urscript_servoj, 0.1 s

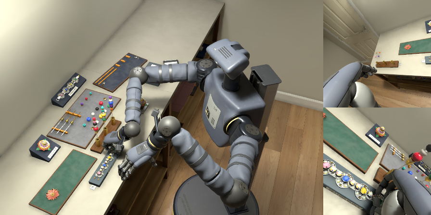R joints 86 19 -99 93 50 -95 114, 584 -82 29, 3 -2 -100, 79 -61 3, 1, tips 18 34 106, 19 56 108, 7 45 64, -10 42 57, -22 41 52. L joints 110 57 -68 97 82 -99 38, 531 301 374, 0 0 -100, -100 0 0, 96, tips 15 12 123, 21 -106 124, 4 -106 125, -13 -107 122, -28 -104 102. Torso joints 656. Base. Camera 676 1073 1420, -20 -69 -69, -96 27 1
servoj([1.4940, 0.3357, -1.7344, 1.6227, 0.8642, -1.6602, 1.9896]) # right
rq_move(252) # right
set_thumb([0.018, 0.034, 0.106]) # right
set_index([0.019, 0.056, 0.108]) # right
set_middle([0.007, 0.045, 0.064]) # right
set_ring([-0.010, 0.042, 0.057]) # right
set_little([-0.022, 0.041, 0.052]) # right
servoj([1.9206, 0.9891, -1.1838, 1.7015, 1.4281, -1.7271, 0.6709]) # left
rq_move(0) # left
set_thumb([0.015, 0.012, 0.123]) # left
set_index([0.021, -0.106, 0.124]) # left
set_middle([0.004, -0.106, 0.125]) # left
set_ring([-0.013, -0.107, 0.122]) # left
set_little([-0.028, -0.104, 0.102]) # left
set_torso([0.656])
set_base([0.000, 0.000, 0.0000])

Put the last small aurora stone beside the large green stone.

rq_move(255) # right
set_thumb([0.018, 0.036, 0.106]) # right
set_index([0.019, 0.055, 0.108]) # right
set_middle([0.007, 0.044, 0.065]) # right
set_ring([-0.011, 0.043, 0.057]) # right
set_little([-0.021, 0.041, 0.052]) # right
set_base([0.000, 0.000, 0.0002])
